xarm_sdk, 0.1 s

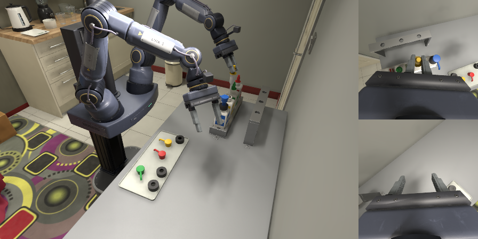R 611 -220 266, 50 -36 -79, -58 -81 0, 72. L 586 159 302, 58 -21 -79, -34 -94 0, 15. Base. Camera 766 -763 722, -35 71 -62, 90 44 0
right.set_servo_cartesian([610.9, -220.1, 265.6, 179.9, -38.1, -35.6])
right.set_gripper_position(553)
left.set_servo_cartesian([586.4, 159.0, 302.3, -179.7, -38.3, -20.0])
left.set_gripper_position(119)
base.move(0.0, 0.0, 0.0)

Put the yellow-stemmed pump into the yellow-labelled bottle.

left.set_servo_cartesian([585.5, 159.0, 258.2, -179.8, -38.3, -19.9])
left.set_gripper_position(0)
